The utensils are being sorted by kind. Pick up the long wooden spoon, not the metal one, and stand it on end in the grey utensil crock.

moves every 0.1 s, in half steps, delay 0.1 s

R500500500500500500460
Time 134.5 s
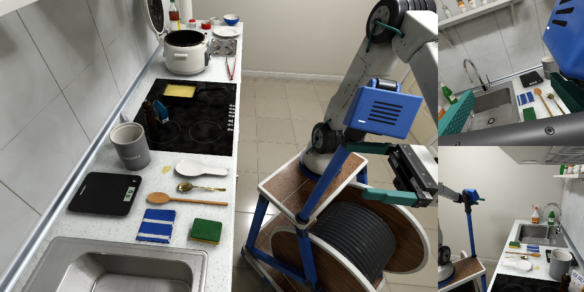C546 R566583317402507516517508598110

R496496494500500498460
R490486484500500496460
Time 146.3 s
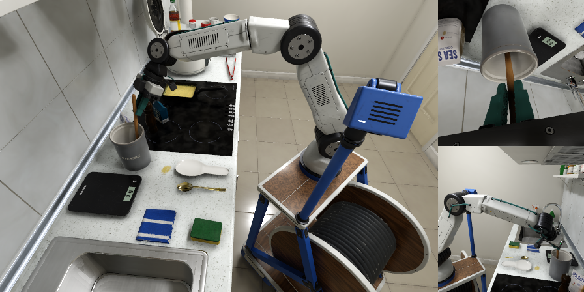C546 R426629413453578460565500424011

R500506500500500500540
R502506502502500500540
R502504502502500498540
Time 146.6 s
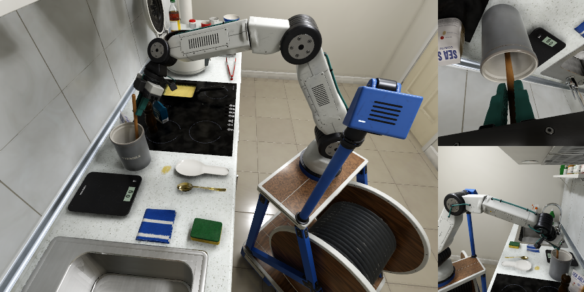C546 R426629413453578460565500424011

R500502500500500498540
R502498500500500500540
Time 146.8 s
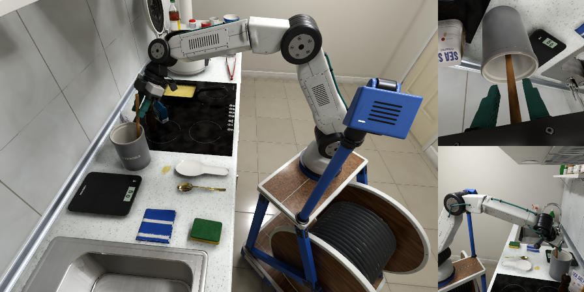C546 R427630413453579460565500424049

R502500502500500500540
R502500502500500500540
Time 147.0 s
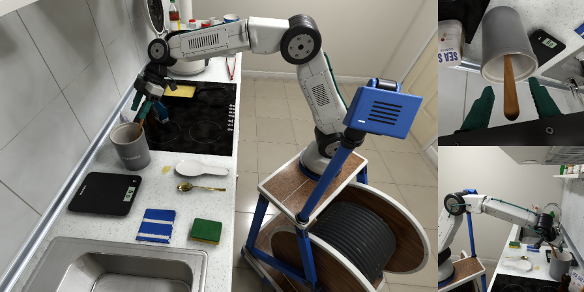C546 R427630413453579460565500424051

R504498502500500500536
R510490506
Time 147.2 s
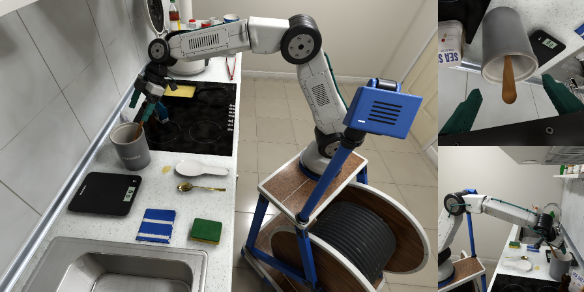C546 R427630413453579460565500424091

R518482516
R534466528
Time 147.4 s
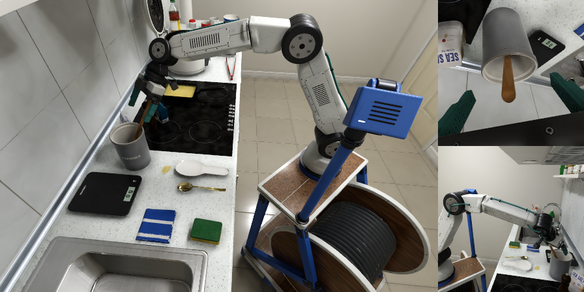C546 R428628414453579460565500424110

R548452540
R558442548
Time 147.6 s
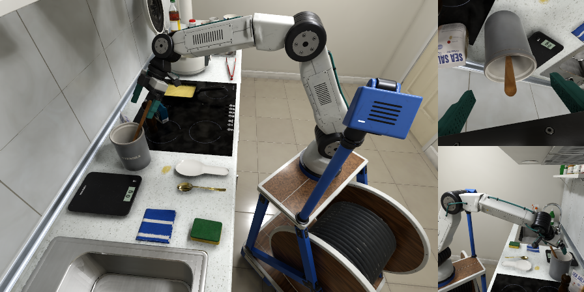C546 R431626417453579460565500424110

R560440550
R556442546
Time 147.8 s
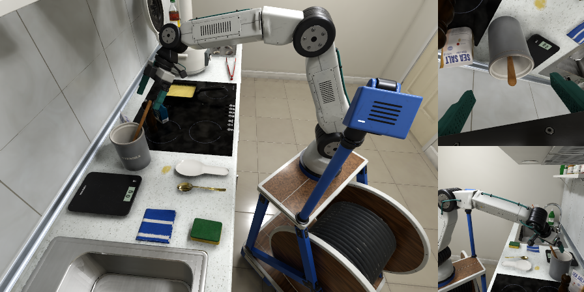C546 R438619422453579460565500424110

R548452540
R534468528
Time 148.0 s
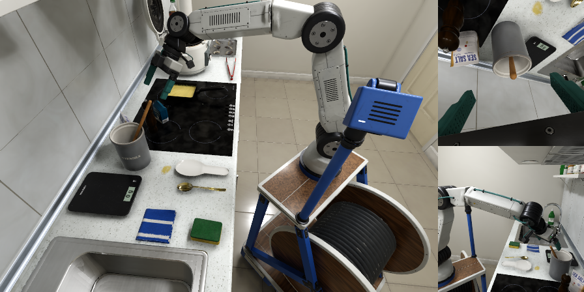C546 R444613428453579460565500424110

R520480516
R510492506
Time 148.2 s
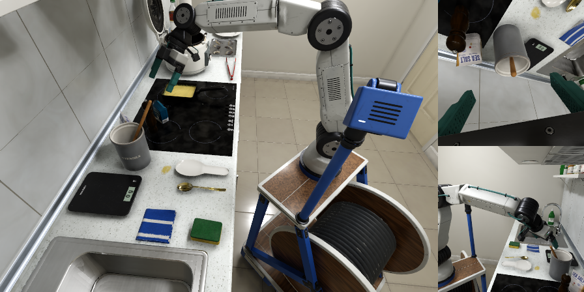C546 R448608431453579460565500424110

hold
R500500500
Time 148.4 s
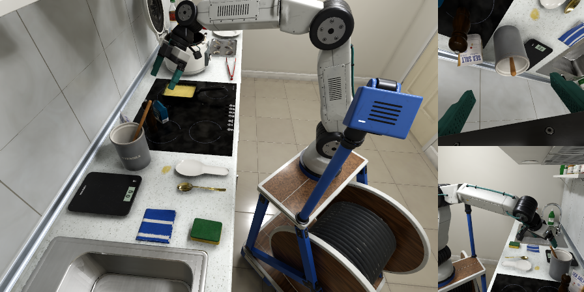C546 R449608432453579460565500424110

hold
hold
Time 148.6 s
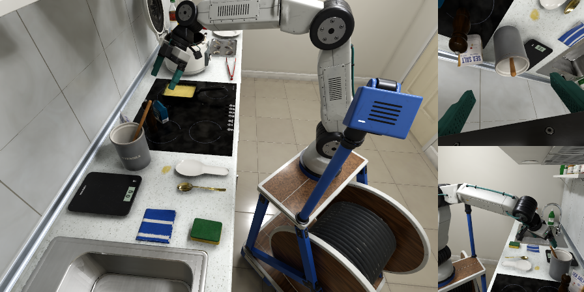C546 R449608432453579460565500424110

hold
hold
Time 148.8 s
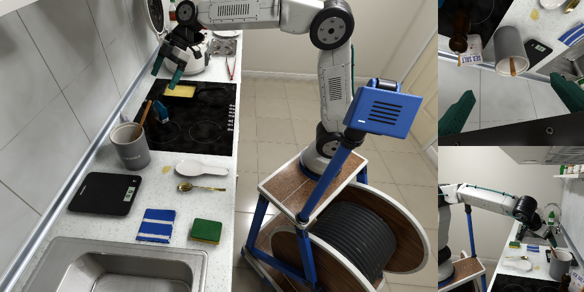C546 R449608432453579460565500424110

hold
hold
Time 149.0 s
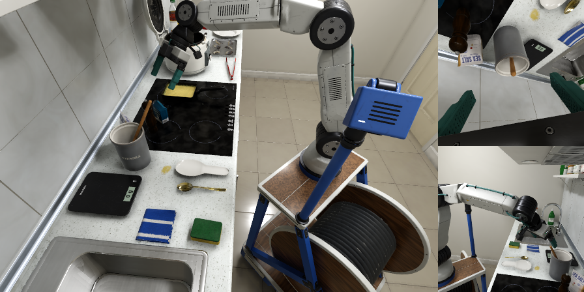C546 R449608432453579460565500424110

hold
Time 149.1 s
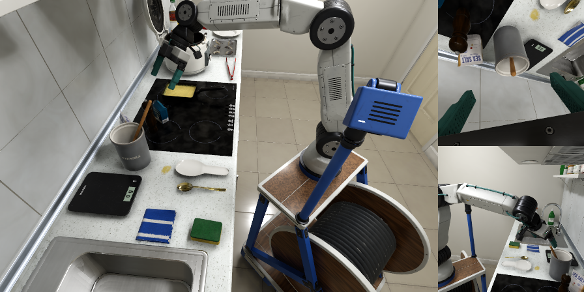C546 R449608432453579460565500424110

hold
R500500500
done
